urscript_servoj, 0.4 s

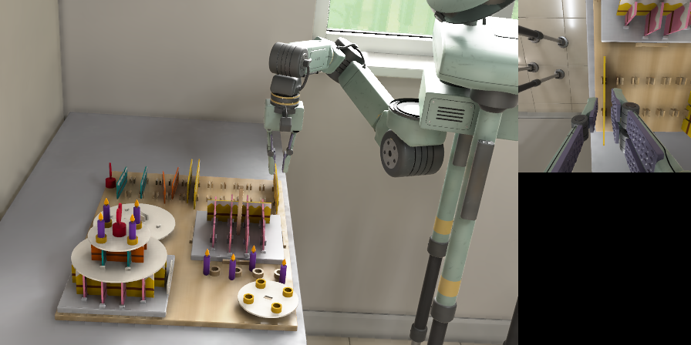R joints 61 105 -60 133 -59 100 -23, 518 53 908, 0 0 -100, 98 21 0, 18. Torso joints 543. Camera 336 1499 1570, 14 -89 -43, -98 -19 7
servoj([1.0605, 1.8303, -1.0494, 2.3152, -1.0222, 1.7538, -0.4083])
rq_move(217)
set_torso([0.543])

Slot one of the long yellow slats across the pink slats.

servoj([1.0652, 1.8135, -1.0737, 2.3360, -1.0481, 1.7409, -0.4059])
